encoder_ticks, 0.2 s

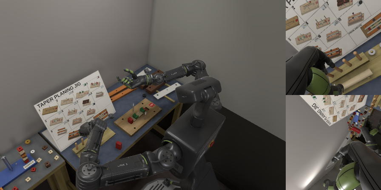R joints 98 48 -94 120 -35 -15 -45, 503 1 421, 40 57 71, 30 65 -70, 28, tips 15 17 124, 15 76 126, 6 44 74, -10 40 66, -21 39 60. L joints 115 65 -120 120 62 -59 65, 482 270 138, 0 0 -100, -100 0 0, 27, tips 15 -17 124, 15 -76 126, 7 -44 74, -10 -40 66, -22 -39 60. Torso joints 434. Base. Camera -189 710 1204, 44 -58 -68, -75 -65 7
3158,2599,978,3409,1646,1877,1536,28,15,17,124,15,76,126,6,44,74,-10,40,66,-21,39,60,3357,2783,685,3411,2752,1380,2787,27,15,-17,124,15,-76,126,7,-44,74,-10,-40,66,-22,-39,60,434,0,0,2048

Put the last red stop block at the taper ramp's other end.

3155,2550,993,3397,1838,1717,1667,28,15,17,124,15,77,126,6,43,73,-10,40,66,-21,39,60,3360,2783,686,3411,2755,1378,2785,27,15,-17,124,15,-76,126,7,-44,74,-10,-40,66,-21,-39,59,433,0,0,2048
